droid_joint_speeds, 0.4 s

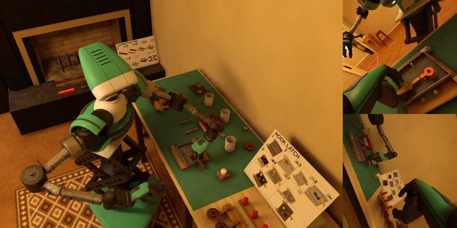R joints 103 113 -108 126 164 -26 -122, 444 -318 183, 74 20 -65, 25 81 53, 20, tips 15 22 124, 15 71 125, 6 43 74, -10 40 66, -21 40 59. L joints 65 22 -50 70 90 -103 -93, 501 74 52, 3 -4 -100, 70 71 -1, 26, tips 14 -26 124, 24 -67 125, 6 -67 125, -10 -40 65, -22 -39 58. Torso joints 231. Base. Camera 819 -992 1389, -30 68 -68, 93 38 -3

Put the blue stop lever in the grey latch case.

[0.00, 0.00, 0.00, 0.00, 0.00, 0.00, 0.00, 0.78, 0.000, 0.000, 0.000, 0.000, 0.000, 0.000, 0.000, 0.000, 0.000, 0.000, 0.000, 0.000, 0.000, 0.000, 0.000, 0.11, 0.04, -0.04, 0.04, 0.12, -0.03, 0.08, 0.73, 0.000, 0.000, 0.000, 0.000, 0.000, 0.000, 0.000, 0.000, 0.000, 0.000, 0.000, 0.000, 0.000, 0.000, 0.003, 0.001, 0.000, 0.000, 0.000]
